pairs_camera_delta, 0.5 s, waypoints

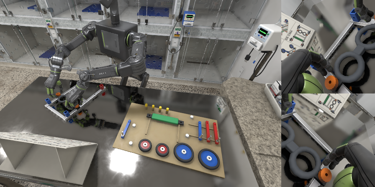R -567 0 982, -2 75 67, -35 62 -70, 42, tips 15 18 124, 24 75 126, 7 75 125, -10 40 64, -22 40 57. L -408 73 907, -4 73 68, 82 -36 44, 42, tips 15 -18 124, 24 -75 125, 6 -75 125, -10 -40 64, -22 -39 57. Base. Camera 725, 1 -73 -69

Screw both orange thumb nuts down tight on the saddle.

R: position x=-1 y=+0 z=+0 rotation rx=-0.1 ry=-34.5 rz=-33.7 grip=+1 thumb thumb_x=+0 thumb_y=+0 thumb_z=+0 index index_x=+0 index_y=+1 index_z=+0 middle middle_x=+0 middle_y=+0 middle_z=+0 ring ring_x=+0 ring_y=+0 ring_z=+1 little little_x=+1 little_y=+0 little_z=+2 | L: position x=-2 y=+0 z=+0 rotation rx=+0.3 ry=-35.4 rz=-34.0 grip=+1 thumb thumb_x=+0 thumb_y=+0 thumb_z=+0 index index_x=+0 index_y=+0 index_z=+0 middle middle_x=+0 middle_y=+0 middle_z=+0 ring ring_x=+0 ring_y=+0 ring_z=+1 little little_x=+1 little_y=+0 little_z=+2 | base forward=+0 left=+0 turn_left=+0.0
